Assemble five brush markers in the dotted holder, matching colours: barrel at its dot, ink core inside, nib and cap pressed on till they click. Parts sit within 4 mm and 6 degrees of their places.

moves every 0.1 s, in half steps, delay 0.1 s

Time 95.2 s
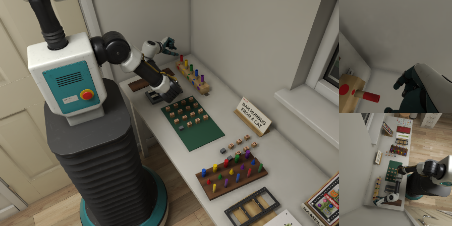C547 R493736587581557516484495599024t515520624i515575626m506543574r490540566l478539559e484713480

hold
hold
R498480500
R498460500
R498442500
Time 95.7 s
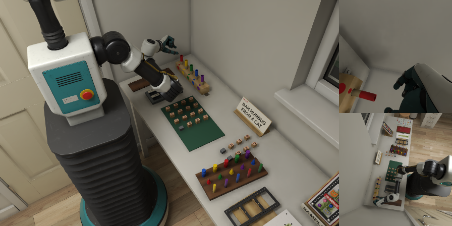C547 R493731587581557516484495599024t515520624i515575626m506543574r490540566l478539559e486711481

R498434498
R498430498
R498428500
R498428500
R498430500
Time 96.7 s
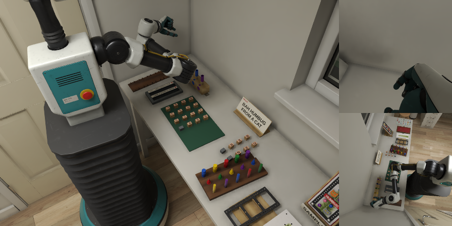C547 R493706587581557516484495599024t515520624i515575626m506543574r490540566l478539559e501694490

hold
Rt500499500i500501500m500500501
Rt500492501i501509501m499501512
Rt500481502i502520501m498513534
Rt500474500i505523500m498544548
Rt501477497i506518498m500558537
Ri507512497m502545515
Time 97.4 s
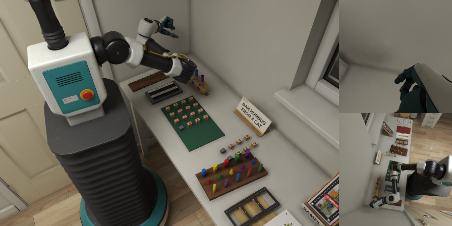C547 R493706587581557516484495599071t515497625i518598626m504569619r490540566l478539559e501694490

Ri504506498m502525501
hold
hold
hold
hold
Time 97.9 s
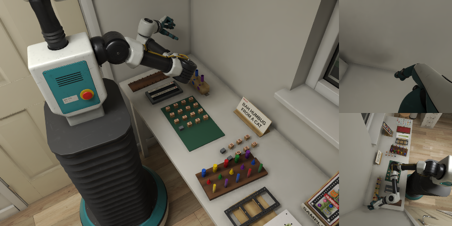C547 R493706587581557516484495599096t516488623i523603625m506606625r490540566l478539559e501694490

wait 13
R487508495500500502500t499510502i500495500m500494500
R475522487501504506500t499519502i500489500m500488500
R461538479502512518500t500517501m500488500
R452548475504522532500t500512500m500488500
R451552471506528542500t500512500i501492499m500488500
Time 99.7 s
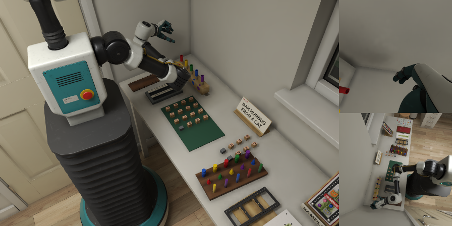C547 R487713583574566511493492599070t515507624i523592625m506592625r490540566l478539559e490707488

R453550471509532545500t500514500i500488500m500488500
R456548472509534547500t500513500i500488500m500488500
R456550472508534549500t500510500i500488500m500488500
R455552470508534549500t500503500i500488500m500488500
R455552470508534547500t500502500i500495500m500495500
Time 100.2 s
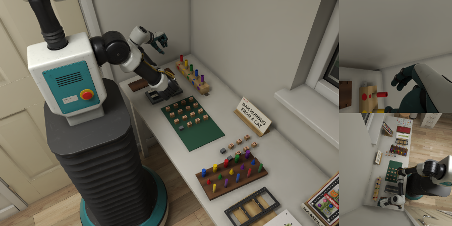C547 R474728575542591500527488596035t515523625i524574625m506573625r490540566l478539559e480715484

R457552470508534547500t500502500i500495500m500495500
R457552470508532547500t500503499i500499499m500499499r500500499
R455554468506528542500t500502500i500497500m500498500r500501500
R455552468505524534500t500504500i500498500m500498500r500500499
R460544473504516522500t500500501m500499500r499500500
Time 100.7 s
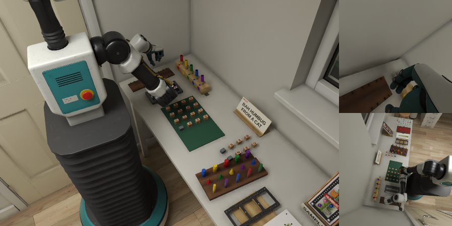C547 R462743567505600499554498584028t515526624i524569625m506569625r490540566l478539559e476718475

R470530484502506510500t500499500
R484516491
hold
hold
hold
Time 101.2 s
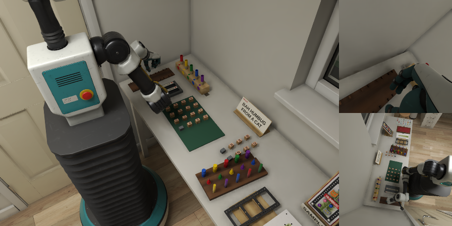C547 R458747565500600500556500583028t515525624i524568625m506568625r490540566l478539559e472721472

hold
B500500498
B499502492
B498504484
R496496499 B497505475
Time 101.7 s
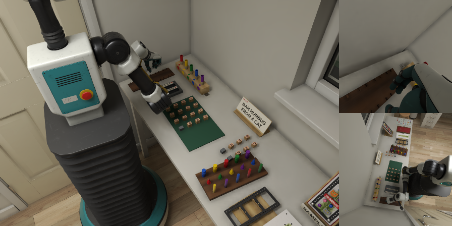C547 R461748562500600500559500581028t515525624i524568625m506568625r490540566l478539559e471721469

B497507467
B496509460
B495510452
B494511445
B494513439
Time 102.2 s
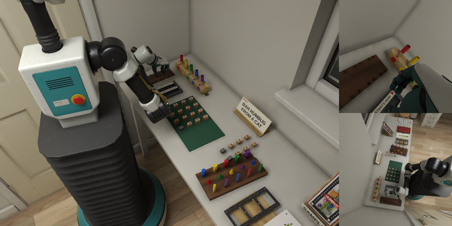C547 R474747547500600500571500571028t515525624i524568625m506568625r490540566l478539559e470721453

B493515434
B493516429
B493516426
B493516423
B492517419
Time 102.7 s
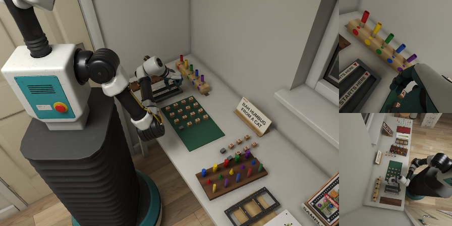C547 R493747512500600500589500546028t515525624i524568625m506568625r490540566l478539559e461721427

B492518419
B492518419
B492518419
B493517419
B493517422
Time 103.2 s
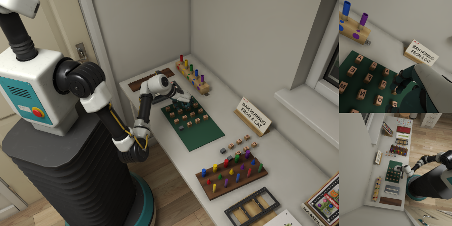C547 R499747477500600500598500520028t515525624i524568625m506568625r490540566l478539559e444721401

B493516426
B493515430
B494514436
B494513441
B494511447
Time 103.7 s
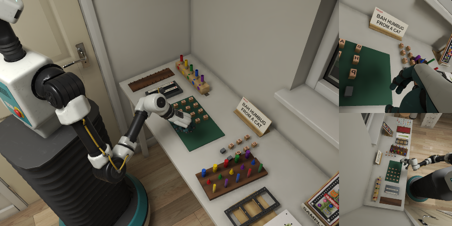C547 R497747443500600500600500494028t515525624i524568625m506568625r490540566l478539559e424721385

B495510453
B496508461
B497506469
B498505477
B499503486
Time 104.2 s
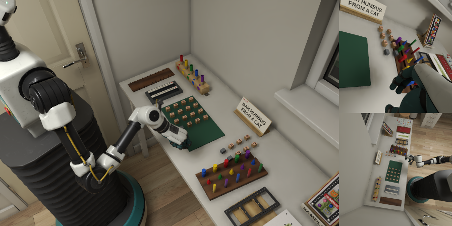C547 R492747425500600500598500480028t515525624i524568625m506568625r490540566l478539559e411721378

B499501494
hold
hold
hold
hold
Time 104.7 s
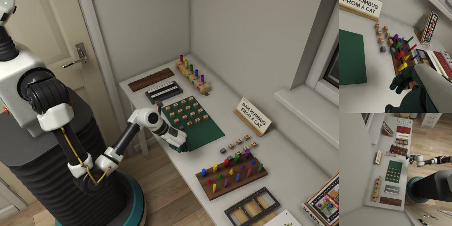C547 R492747425500600500598500479028t515525624i524568625m506568625r490540566l478539559e410721378

R515496493
R535496483
R563496467
R583494457
R600492447500498500500
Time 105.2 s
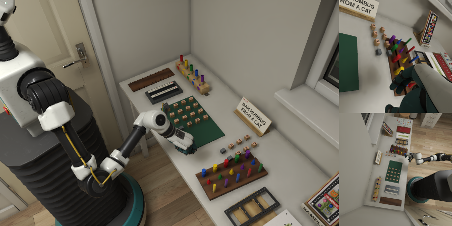C547 R503747418500600499598500479028t515525624i524568625m506568625r490540566l478539559e422713368

R607492444
R611492443
R611492443
R611492443500498498500
R609492443
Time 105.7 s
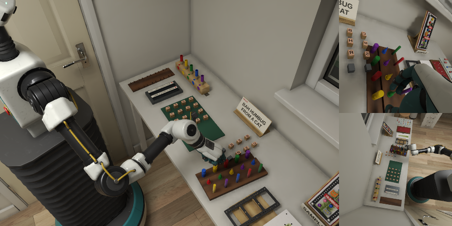C547 R532746403499600500598501480028t515525624i524568625m506568625r490540566l478539559e439700364

R598496448
R587502454
R559510470
R532514485
R509510496
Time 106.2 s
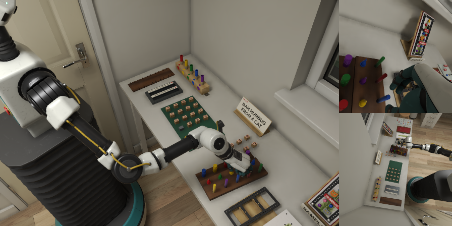C547 R551748393499600500598501481028t515525624i524568625m506568625r490540566l478539559e448698375

R500502500
hold
hold
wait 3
R496496501
hold
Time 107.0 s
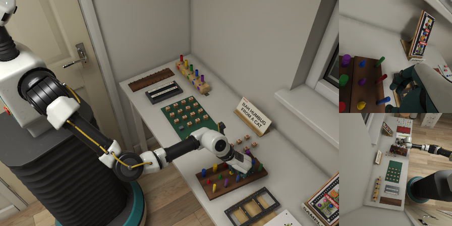C547 R551749393500600499598500481028t515525624i524568625m506568625r490540566l478539559e448699375

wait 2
R498508500502500500500t500505500i500496500m500496500
R498520498
R498528500t500505500i500496500m500496500
R498526500t500504500i500495500m500496500
R496516501t500504500m500496500
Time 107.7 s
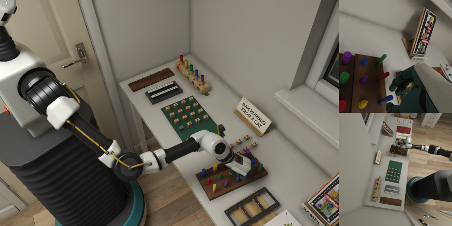C547 R551753393500600500598500481018t515530624i524564625m506564625r490540566l478539559e448701378

Rt500504500i500495500m500496500
Rt500504500i500495500m500496500
Rt500504500i500495500m500496500
Rt500504500i500495500m501496500
Rt500504500i500495500m501496500
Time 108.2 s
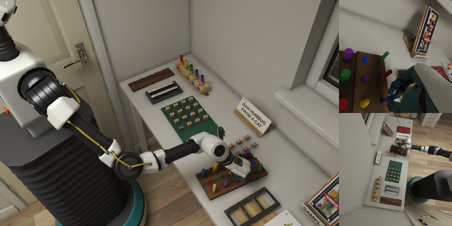C547 R551755393500600500598500481006t515536624i524556626m506557625r490540566l478539559e448701378

Rt500501500m500501500
Rt500505498i499498499m499499499
Rt501510496i499497498m499497498r501500497l501501498
Rt501508497i499498498
R498496502i499497499m500496499r500500497l501501497
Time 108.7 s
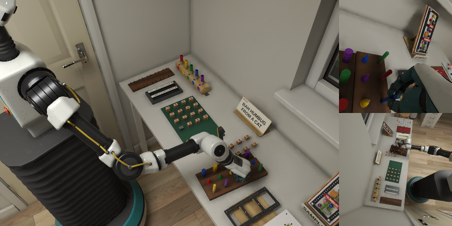C547 R551755393500600500598500481002t515538624i524554625m506557625r490540564l479539558e448701378

Rt501505499i499496499r500500497
Rr500500497l500500498
Rl501499499
Rt501507498
Ri499497499l501499499
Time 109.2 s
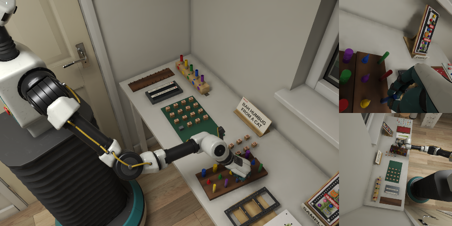C547 R551755393500600500598500481002t515537624i524554625m506556625r490540560l479539555e448701378

Rl501499499
hold
hold
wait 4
R498476500
R496454503500498500500
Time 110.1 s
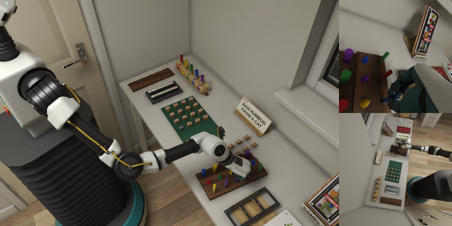C547 R551755393500600500598500481002t515538624i523554626m506556625r491540560l480538554e448701377

R490432522500496500500
R480424545500490500500
R469436580500480500500
R460454604500470500500
R453470620500462500500
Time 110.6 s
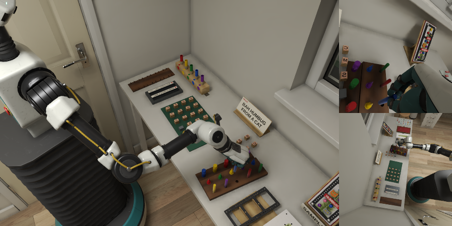C547 R546739407500600500600500494002t515538624i523554626m506556625r491540560l480538554e447699375

R453474624502458500500
R453476624502456500500
R453478622502454500500
R455478621502454500500
R455478621500456500500
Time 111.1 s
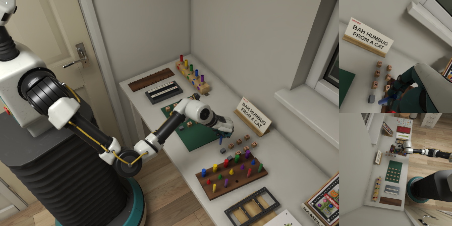C547 R535734436501600501596499529002t515538624i523554626m506556625r491540560l480538554e445708389

R453478622500456498500
R453478622502454498500
R453478622502454500500
R455476621502456500500
R453478624502458500500
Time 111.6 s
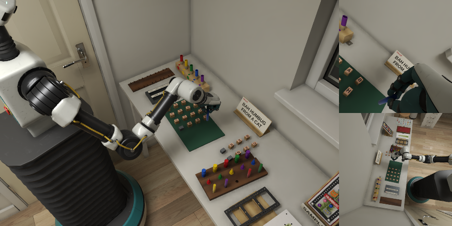C547 R523729470501600502575498567002t515538624i523554626m506556625r491540560l480538554e443712414

R454480617500464498500
R456492607500472500500
R463506591502482500500
R477522556
R489528525
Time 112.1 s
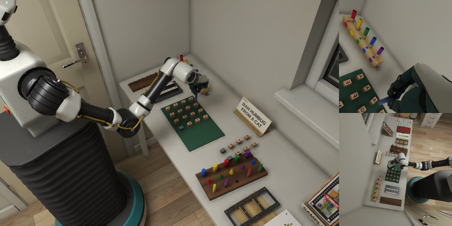C547 R514729494501600503559497581002t515538624i523554626m506556625r491540560l480538554e438710435

R495520505500500500500
hold
hold
R498496500
hold
B503499501
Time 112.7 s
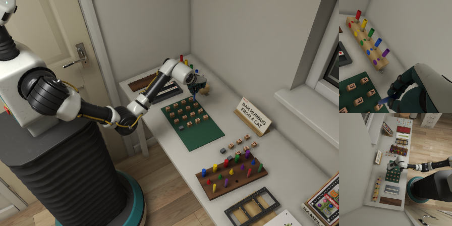C547 R514732496501600503559497581002t515538624i523554626m506556625r491540560l480538554e437710435

B510498503
B520495505
B529493508
B536491510
B539491511
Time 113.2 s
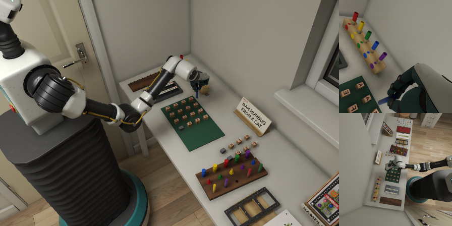C547 R521732503501600503557497582002t515538624i523554626m506556625r491540560l480538554e448710443

B538491510
B533492509
B525494507
B516497505
hold
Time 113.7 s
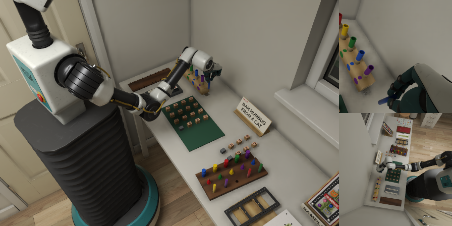C547 R536733518500600503554497584002t515538624i523554626m506556625r491540560l480538554e461711454

hold
hold
hold
hold
hold
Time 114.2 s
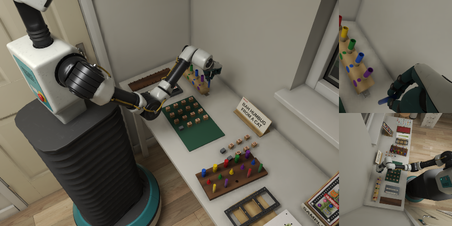C547 R535732518501600503554497584002t515538624i523554626m506556625r491540560l480538554e461710454

hold
hold
hold
hold
hold
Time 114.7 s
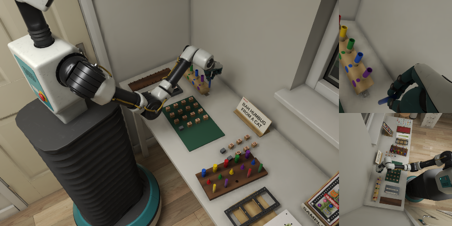C547 R535732518501600503554497584002t515538624i523554626m506556625r491540560l480538554e461710454

R498494500
R498482500e502486500
R498466500e502468498
R498448500e502452498
R496444499e502448498
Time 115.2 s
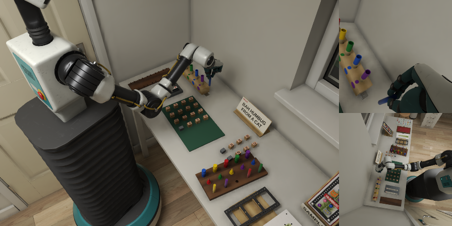C547 R535726519501600503554497584002t515538624i523554626m506556625r491540560l480538554e462705454

R496448499e502450498
R496456501e500452498
R498470500e497458496
hold
hold
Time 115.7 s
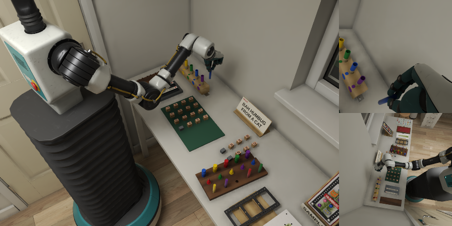C547 R535717519501600503554497584002t515538624i523554626m506556625r491540560l480538554e461694454

hold
hold
hold
R491494514500498500500
R482494532500494500500
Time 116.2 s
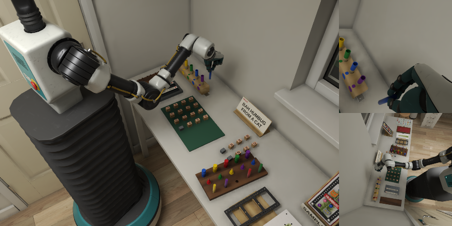C547 R535718519501600503554497584002t515538624i523554626m506556625r491540560l480538554e461695454

R473496558500484498500
R464496577500474498500
R458496594502466498500
R455496601502460498500
R458498594502464500500
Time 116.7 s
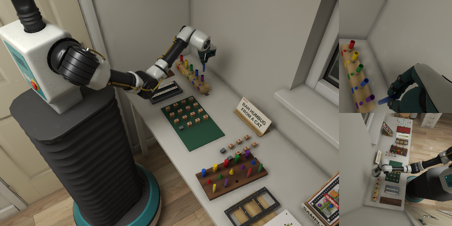C547 R527718539501600503532497595002t515538624i523554626m506556625r491540560l480538554e459688468

R463500579500472500500
R474508552500484498500
R484512530
R492508512
R496500503502500500500
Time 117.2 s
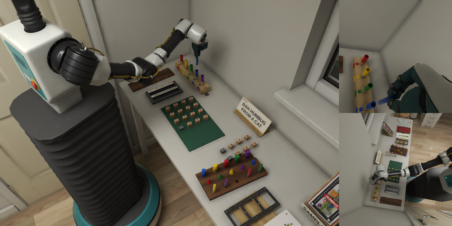C547 R521720552501600503519497598002t515538624i523554626m506556625r491540560l480538554e458681476

R498496498
hold
hold
hold
R496510501498500500500
R496526503496500499500
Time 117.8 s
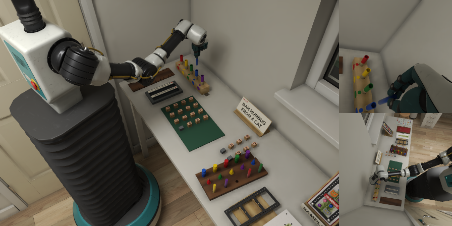C547 R521721552501600503519496598002t515538624i523554626m506556625r491540560l480538554e458681476

R495536503
R496534503
R496528501
R498520498
R498518498
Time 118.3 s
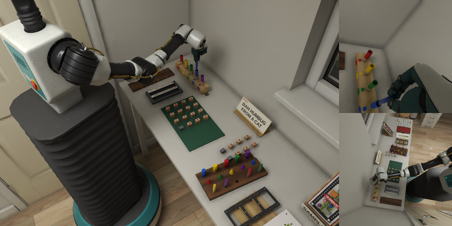C547 R521729552501600502519498598002t515538624i523554626m506556625r491540560l480538554e458681476

R498520498
R496524501
R496530501
R498532500
R498532498
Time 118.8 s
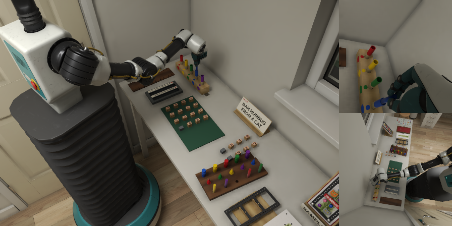C547 R521738552501600502519498598002t515538624i523554626m506556625r491540560l480538554e459680476

R498526498
R498520498
R498510500
hold
hold
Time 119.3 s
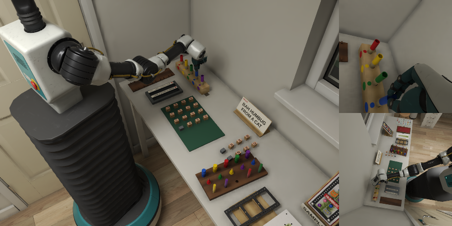C547 R521743552501600502519498598002t515538624i523554626m506556625r491540560l480538554e460679476

hold
Rt500503499i500498499m500498499l500499500
R496492499t499500500i500499500m500499500l500500501
R497480495t500498500i500502500m500502500l500501500
R499470486t500496500i500505500m500505500l500501500
R503468463500504500500t500490500i501513500m500511500r500500501l500500501
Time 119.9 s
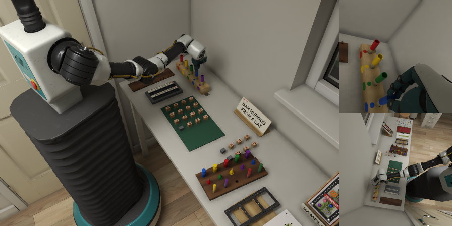C547 R521741552502600502519498598005t515536624i524555626m506557625r491540560l479539555e459682475

R503476436498510500500t500490500i500514500m500511500r500500503l500500503
R505486413500518500500i500509500m500507500r500501503
R508496398500526500500r500501503l500500503
R508502388500538500500r500500502
R510502386500550500500r499500502
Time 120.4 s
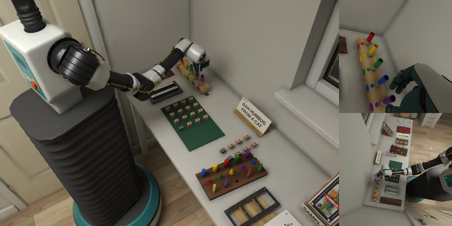C547 R523737532502600501534498594028t515526624i524569626m506569625r491541564l479539558e452698458

R509502392500556500500l500501501
R510502396498556502500r500500501
R510504398498558502500r500500501
R509504400500558500500
R508504398500558500500
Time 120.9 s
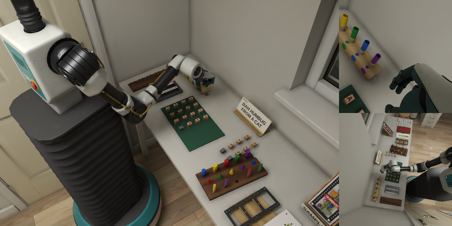C547 R526739504501600501575498567028t515525624i524569626m506569625r490540566l478539559e444707440

R509502400500556500500
R510502400498556500500
R509502402498556500500
R509504400498558500500
R509504400500558500500
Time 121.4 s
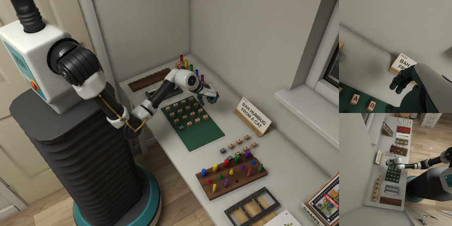C547 R529740478502600500597498522028t515525624i524569626m506569625r490540566l478539560e442710425

R510504396500560500500
R510502398500560500500
R510502396500560502500
R510502396500560502500
R509504394498560500500
